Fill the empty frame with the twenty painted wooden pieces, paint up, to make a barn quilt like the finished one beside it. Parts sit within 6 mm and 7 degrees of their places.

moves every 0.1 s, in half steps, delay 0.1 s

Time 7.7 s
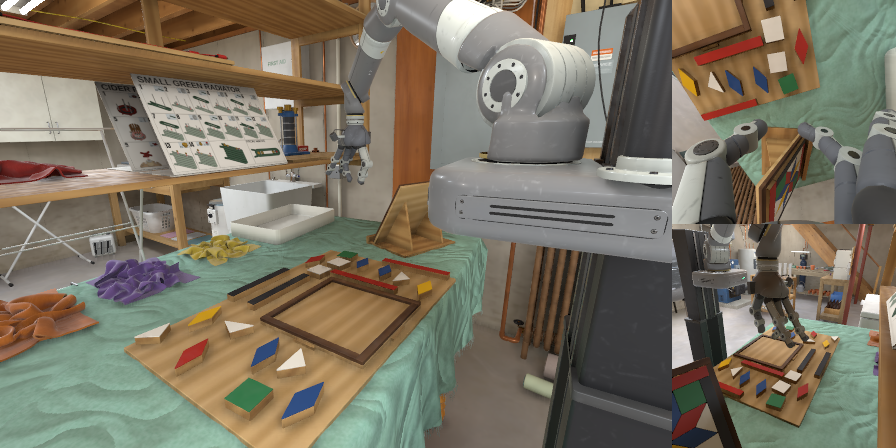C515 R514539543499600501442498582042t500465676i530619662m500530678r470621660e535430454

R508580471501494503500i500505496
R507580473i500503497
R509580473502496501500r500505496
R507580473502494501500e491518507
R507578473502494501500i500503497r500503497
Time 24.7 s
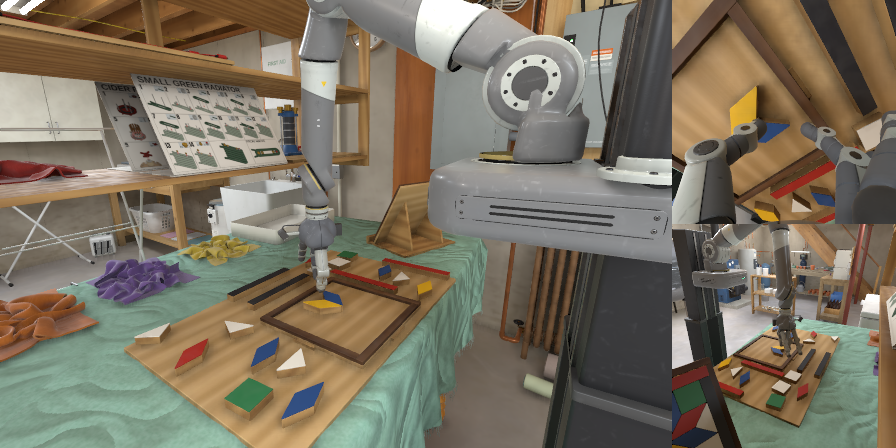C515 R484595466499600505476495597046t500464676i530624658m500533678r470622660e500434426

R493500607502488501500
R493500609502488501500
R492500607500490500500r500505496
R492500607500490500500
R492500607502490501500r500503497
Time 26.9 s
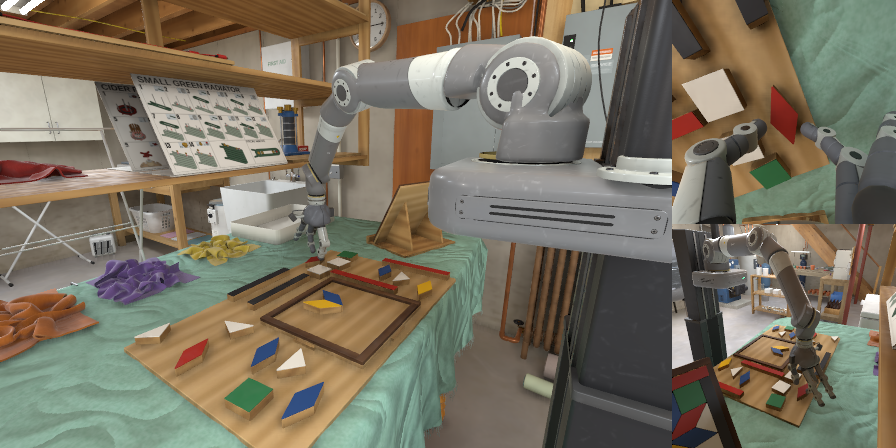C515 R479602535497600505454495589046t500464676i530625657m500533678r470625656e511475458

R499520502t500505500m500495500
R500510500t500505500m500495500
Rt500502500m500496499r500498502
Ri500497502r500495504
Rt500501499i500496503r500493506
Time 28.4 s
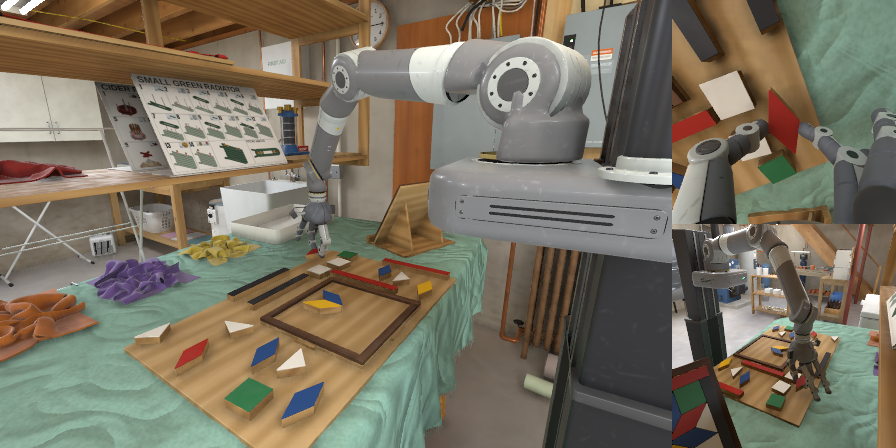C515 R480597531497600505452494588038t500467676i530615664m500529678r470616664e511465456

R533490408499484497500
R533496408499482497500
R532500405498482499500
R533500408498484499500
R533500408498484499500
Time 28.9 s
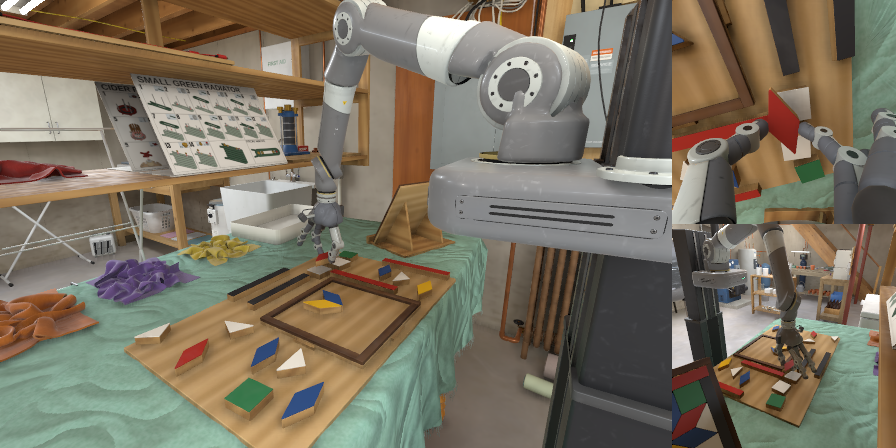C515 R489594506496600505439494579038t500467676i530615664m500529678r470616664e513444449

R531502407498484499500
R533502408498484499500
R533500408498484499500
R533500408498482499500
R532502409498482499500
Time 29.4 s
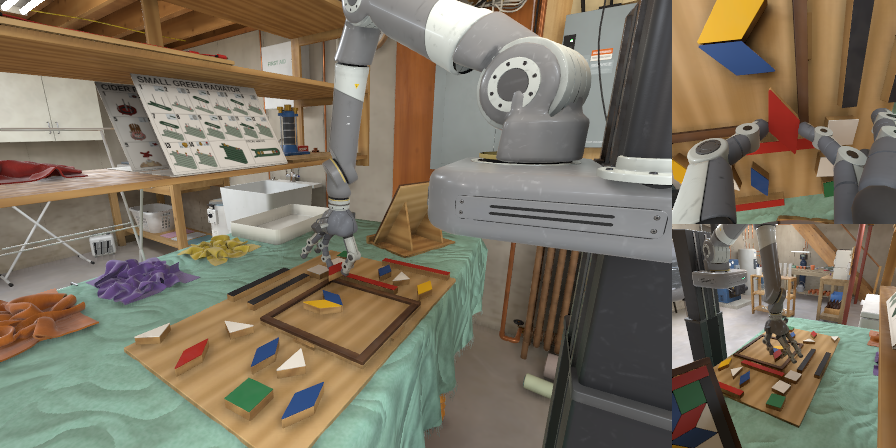C515 R499594477495600504426494567038t500467676i530615664m500529678r470616664e519431444

R528506421498486499500
R521508437498490499500
R515508458498494499500
R509508478498496499500
R504510491
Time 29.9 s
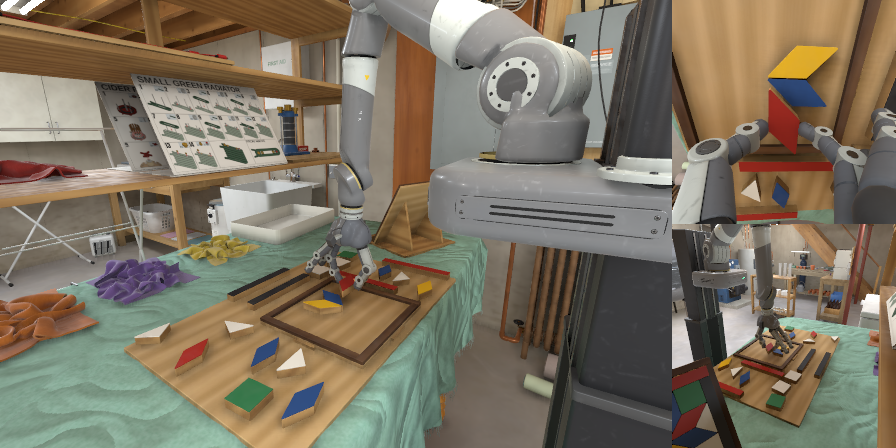C515 R505595460495600503419494559038t500467676i530615664m500529678r470616664e520429444

R501510496
R500510500
R500506500
R500502500
hold
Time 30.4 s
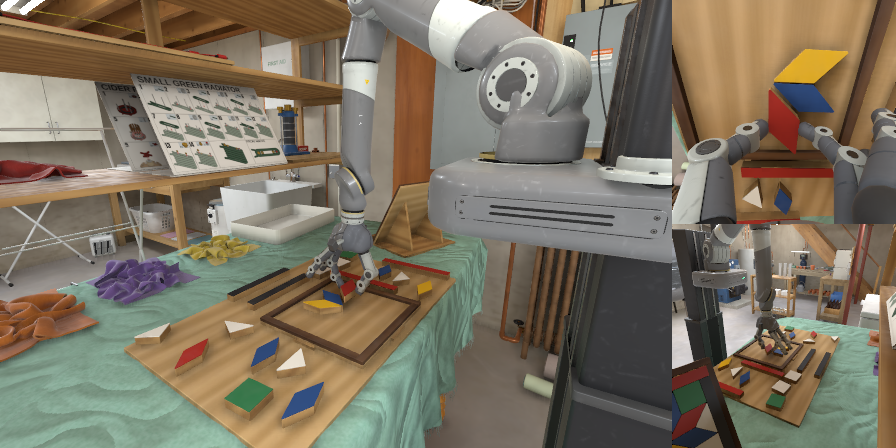C515 R505598459496600503419495558038t500467676i530615664m500529678r470616664e520431445

hold
R499502502
R499506502500498500500
R500518500
R500528500
R500526500
R498516499
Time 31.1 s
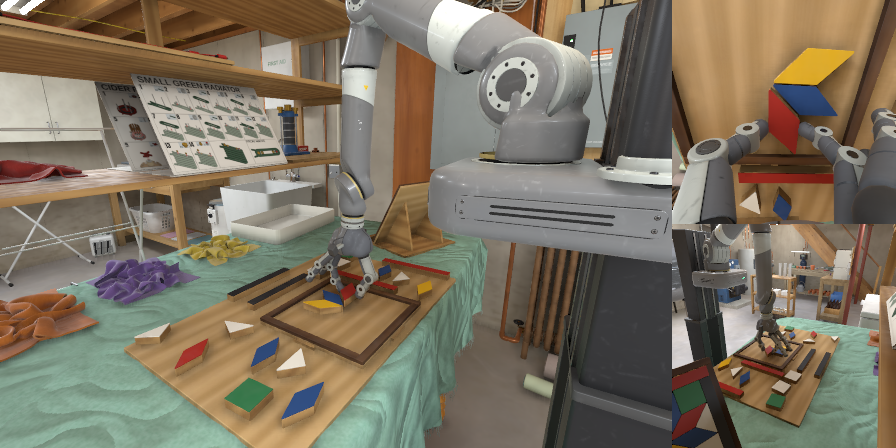C515 R505602459496600502418495557038t500467676i530615664m500529678r470616664e519435447

R498508499
R498502499
hold
hold
hold
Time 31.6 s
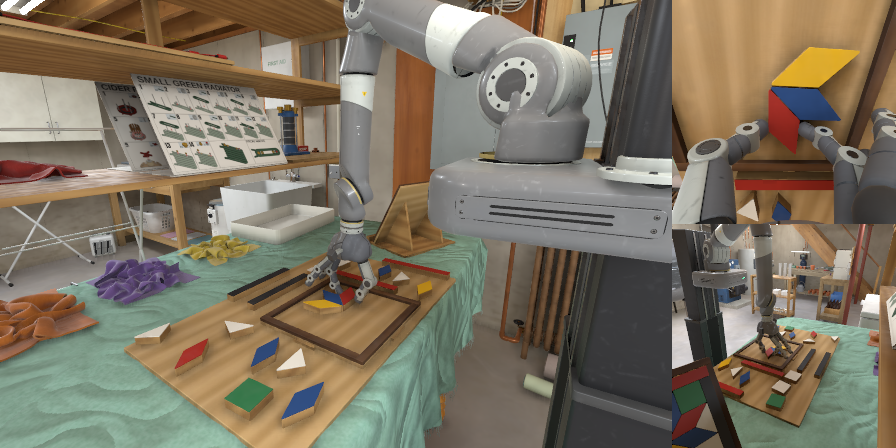C515 R505604459496600503418495558038t500467676i530615664m500529678r470616664e518437448

R500502500t500501500m500499500
Rt500501500m500499500
R500498500t500498500m500502500
R500492500t500497500m500503500
R500478500
R497462501t500505500i500510492m500496500r500508493
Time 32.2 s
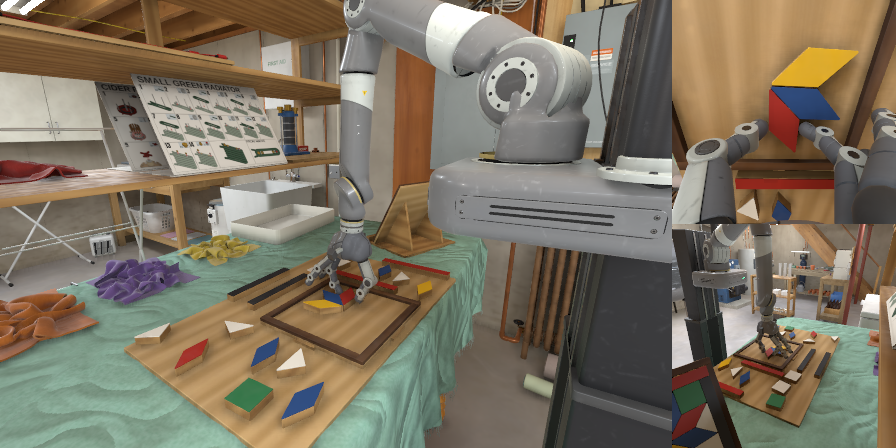C515 R505603459496600502418495557042t500466676i530615664m500531678r470616664e518437448

R479462509t500505500
R458474518t500505500
R432486531501500498500t500504499i500502498m500493498r500503498
R413490540t500512497i500494505m500481494r500497503
R406496540t500501500i500501500m500501500r500501500e445522465
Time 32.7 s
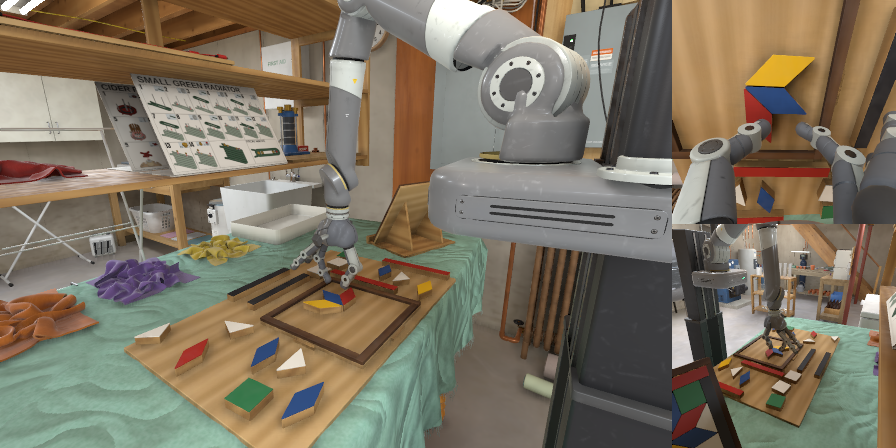C515 R493595465496600503418495558031t500471676i530624657m500525677r470625657e514431441

R408500541m500505502e449530471
R407500542m500510503r500502498e455534478
R407500544502502501500e457540483
R406500542e460542486
R406500542e465548490
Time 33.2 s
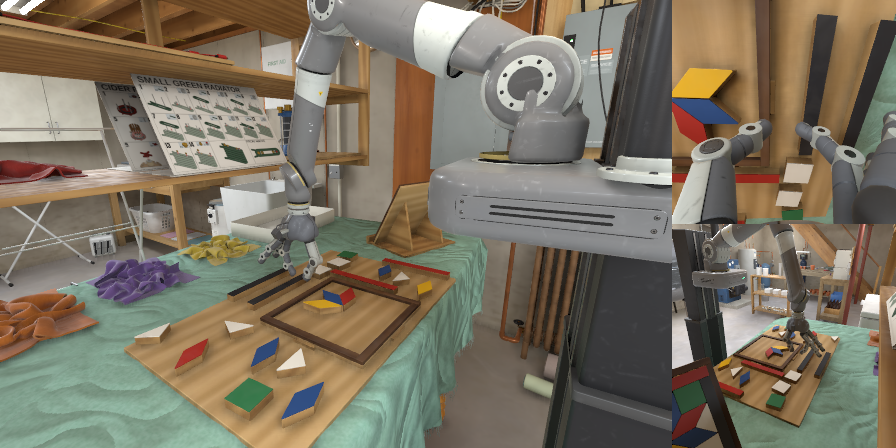C515 R467595476496600503419495558031t500472676i530625657m500526678r470624657e501440433

R407502542e468554494
R410504541e470560499
R423508536e475560503
R437514528e481556503
R458516520e488544504
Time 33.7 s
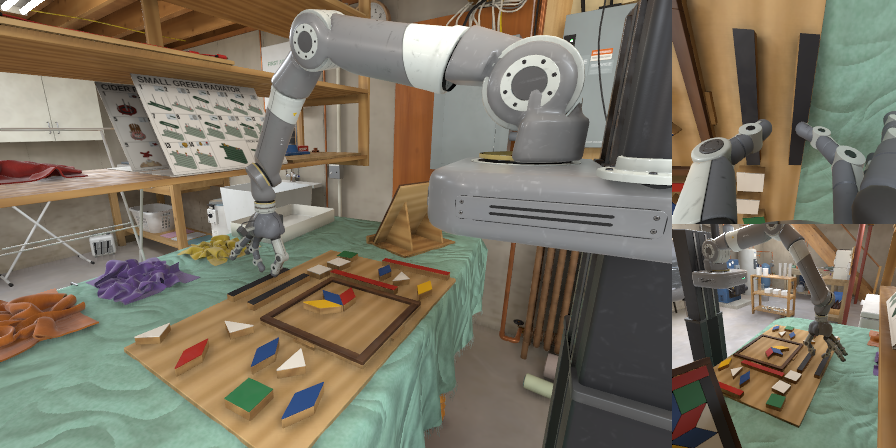C515 R443597487497600503419496558032t500471676i530625657m500526678r470625657e492456432

R476516512e492530503
R490514504
R497510501
R500506500
hold
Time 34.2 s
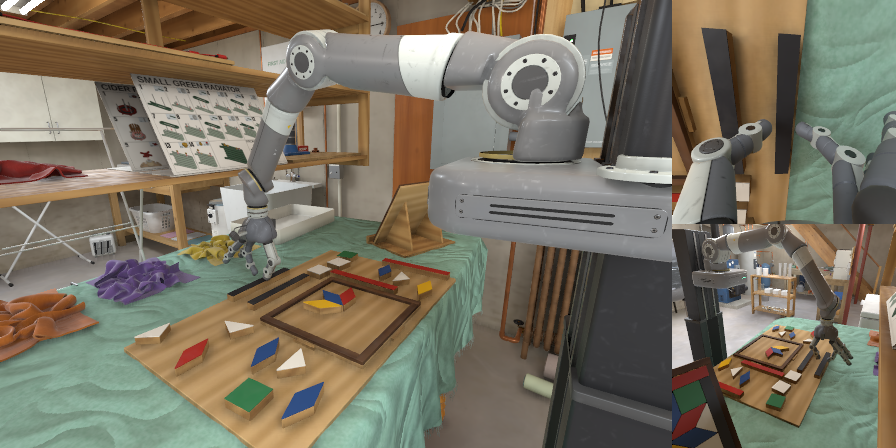C515 R438601489496600503419495558032t500471676i530625657m500526678r470625657e490464433

R500500500
hold
R500502500
R499514502
R499526502t500504500m500496500
R499528502m500495500
R500520500t500505500m500495500
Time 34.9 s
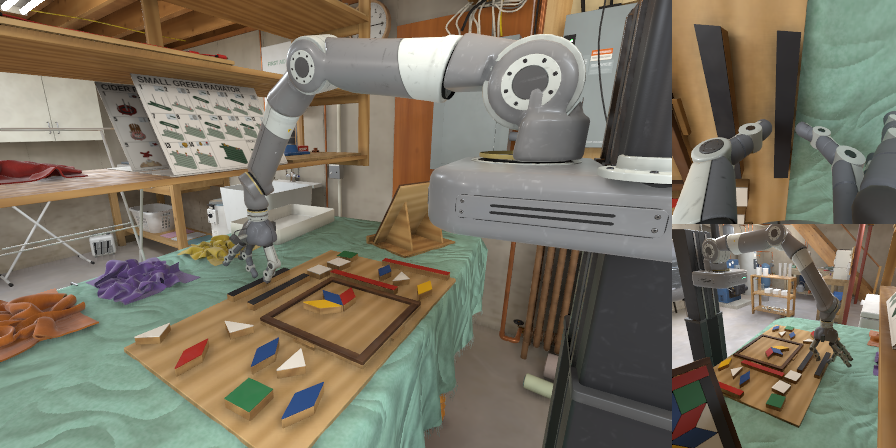C515 R438604489496600503419495558031t500472676i530625657m500526678r470625657e489467433

R500510500t500504500m500495500
Rt500501500m500498499
Rt500502499i500496504m500495498r500496504
Ri500493506r500493506
Rt500503499m500494498r500493506
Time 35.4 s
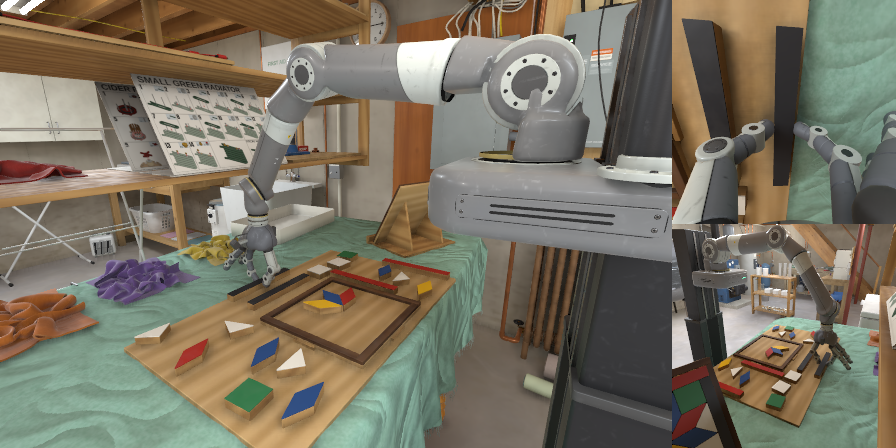C515 R438606489496600504419495558024t500475676i530624657m500522678r470624657e489470434

Ri500494504m500495499r500495504
Ri500494504r500495504
Ri500494504r500495504
hold
hold
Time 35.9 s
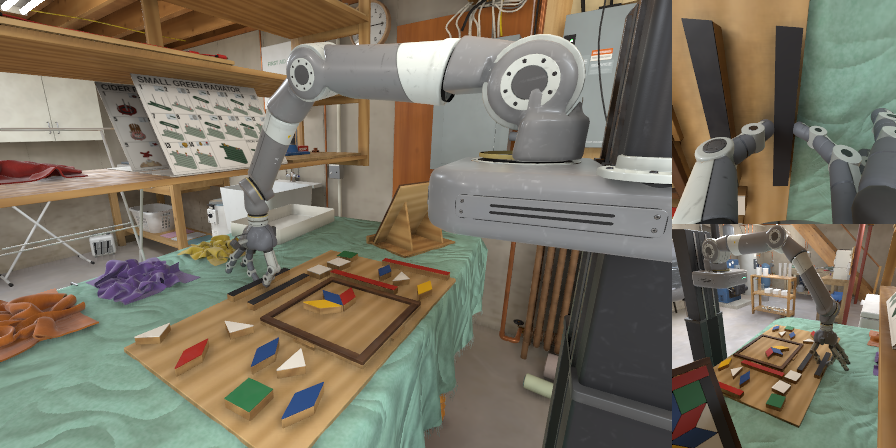C515 R438606490496600504419495558023t500475676i530614665m500522678r470615665e489470434

R500478500
R503456499i500498501
R515448495500508500500
R530454490498516499500
R546466488498526499500
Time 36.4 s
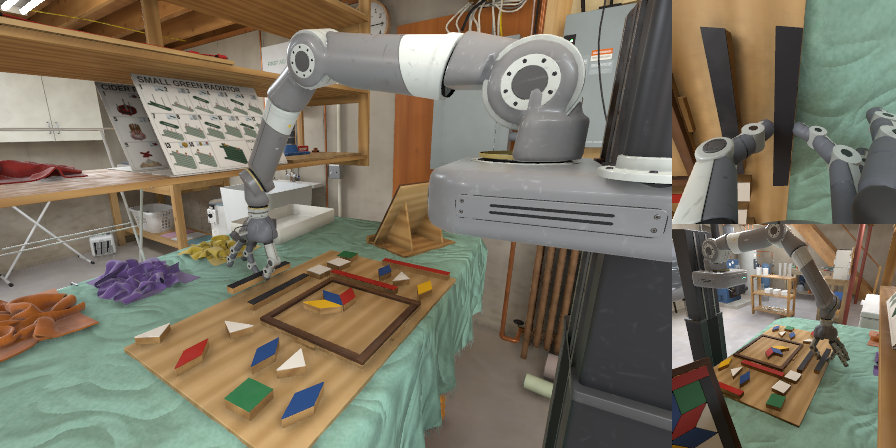C515 R440598489496600504421494562023t500475676i530610667m500522678r470613666e491459432

R560480485500532500500
R564490481500534500500
R564496481500536500500
R564500481499536497500
R564500481499534497500
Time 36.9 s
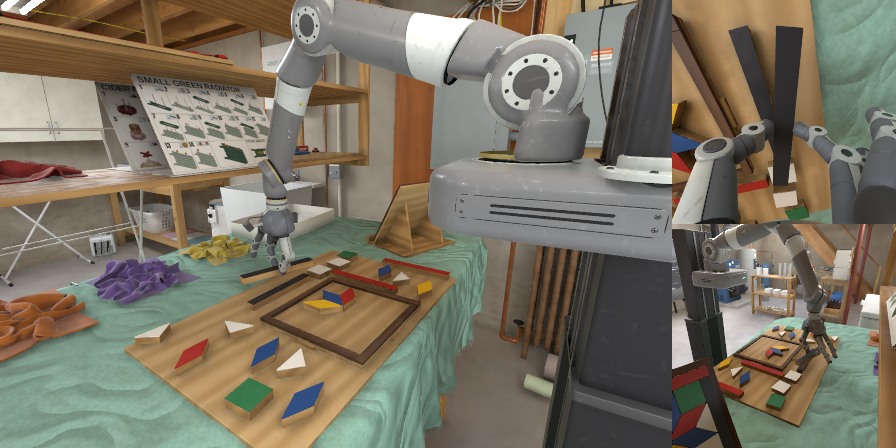C515 R455594485496600505442494581023t500475676i530610668m500522678r470613666e493449429

R565500483500534500500
R565500483500536500500
R566500481499536497500
R563500482499534497500
R564500480500534500500
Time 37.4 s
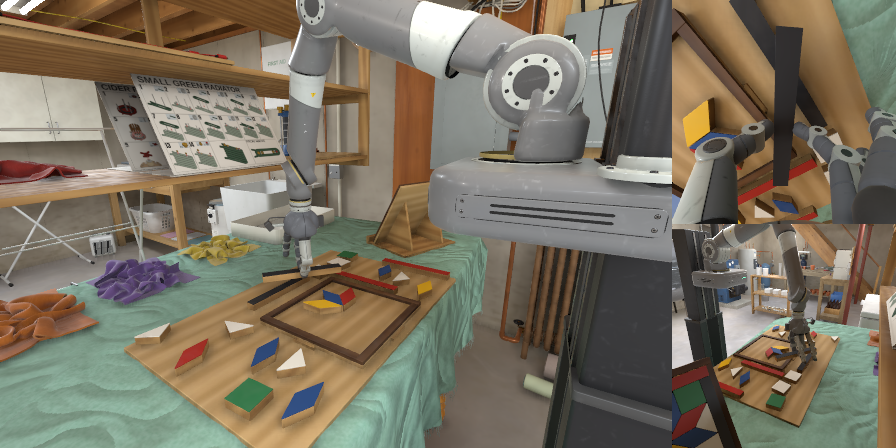C515 R473594480499600505473495596023t500475676i530610668m500522678r470613666e496441428

R565498483500536500500
R566500481498536499500
R563500482498534499500
R563500482501534498500
R566500481501536498500
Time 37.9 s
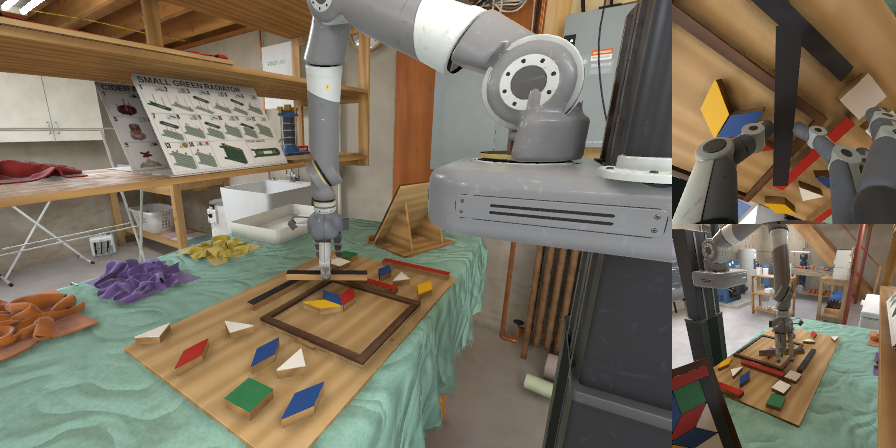C515 R491594474500600505507495600023t500475676i530610668m500522678r470613666e501436430

R566500481498536499500
R564500481498534499500
R563500482500534500500e527488518
R563500482500534500500
R556502484500530500500
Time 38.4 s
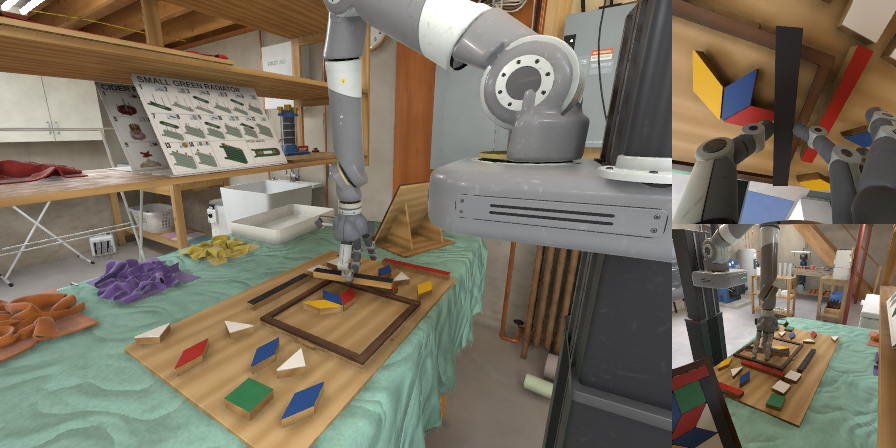C515 R509594469502600505540495591023t500475676i530610668m500522678r470613666e508431434

R544504488498524499500
R529506492498516499500
R515508495501508498500
R508510497501504498500
R503510499
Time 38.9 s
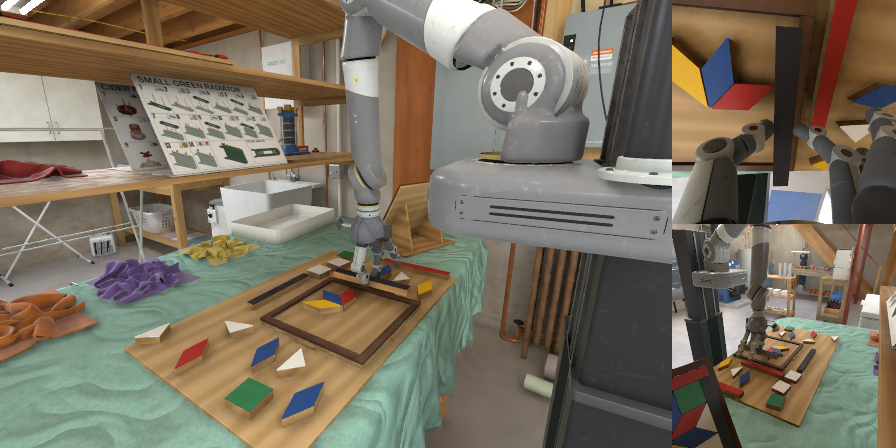C515 R520595466504600504558495581023t500475676i530610668m500522678r470613666e515430440

R500508500
R500506500
hold
hold
hold
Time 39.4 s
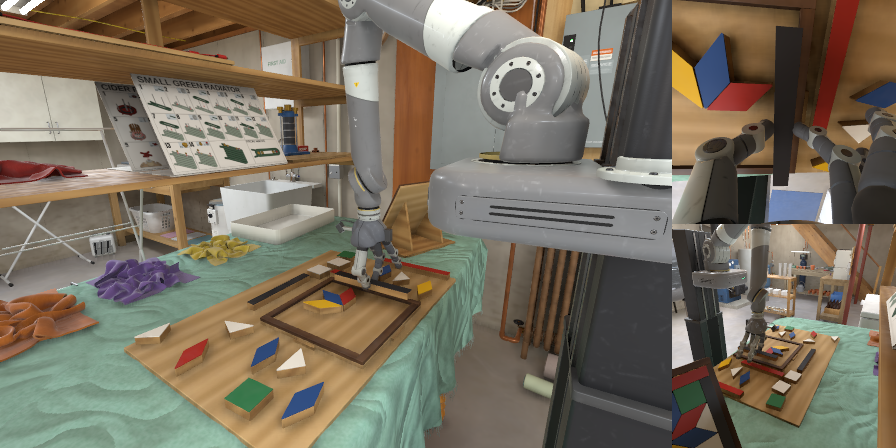C515 R520597466504600504558495581023t500475676i530610668m500522678r470613666e515432442

R500504500
R500510500
R500518500
R500522500
R500520500
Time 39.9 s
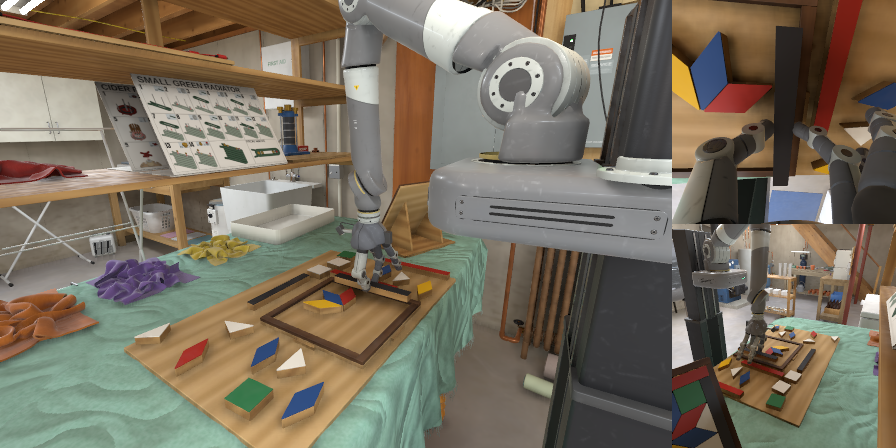C515 R520600466504600504558495581023t500475676i530610668m500522678r470613666e516434444

R503514499
R502506501
R504502501
R502500501
hold
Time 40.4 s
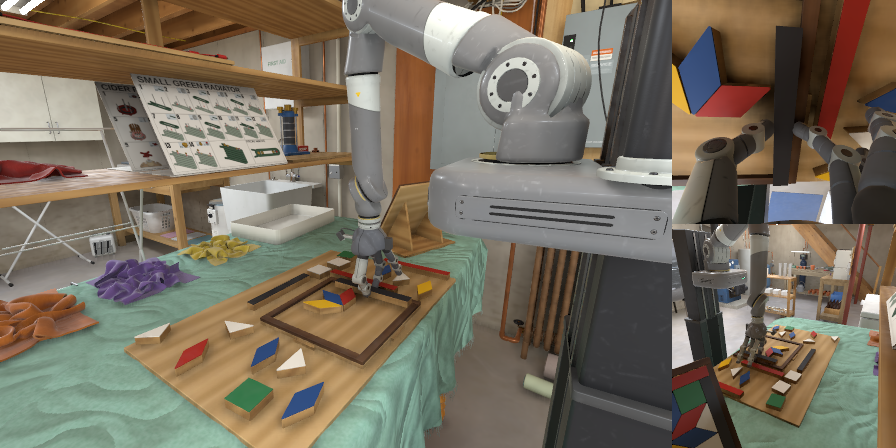C515 R521603466504600504558495581023t500475676i530610668m500522678r470613666e518437448

hold
Rt500502499m500497499
R500498500t500499500m500499500
R500496500t500498500m500502500
R500492500t500497500m500503500
R500480500
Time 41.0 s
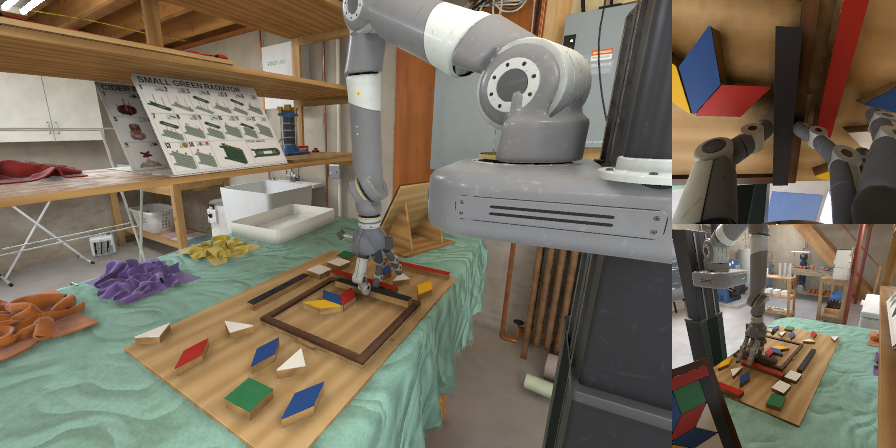C515 R521602466504600504558495581027t500473676i530610668m500523678r470613666e517436447

R503470503i500506496m500503500r500505496
R516470515i500509494r500508494
R531478536i500510493r500509493
R548486558i500508494r500507494
R563492575i500506495
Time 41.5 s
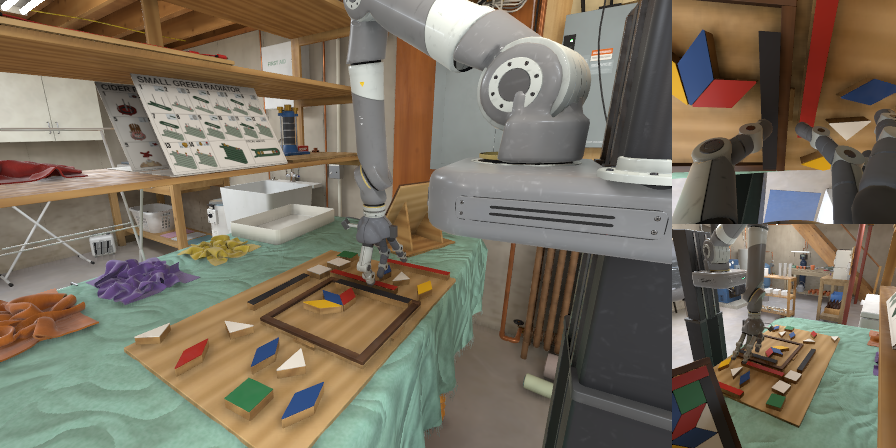C515 R527596474504600504558494581031t500472676i530620661m500526678r470622659e519431445

R569496580499500502500i500504496r500502498
R569498580i500503498r500504497
R569500580
R567500581r500503497
R568502582503498499500r500501499
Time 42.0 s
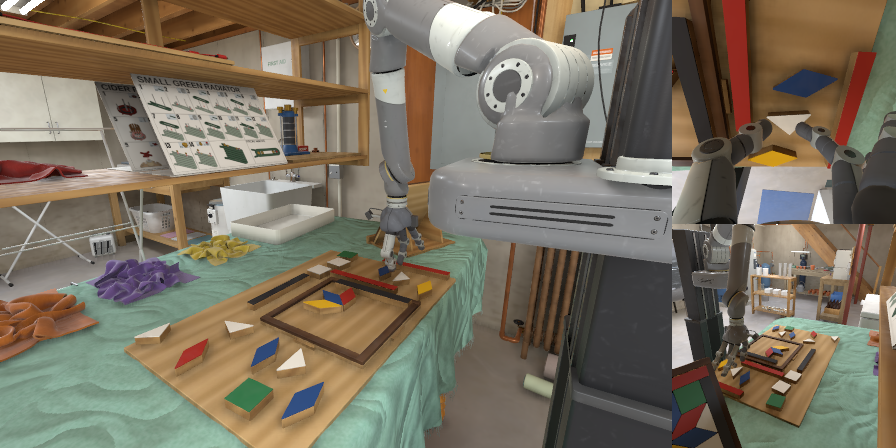C515 R544595494503600503558496581031t500472676i530625657m500526678r470624657e528435453

R567504579
R559510567502500501500
R547514555
R531514536
R516514519
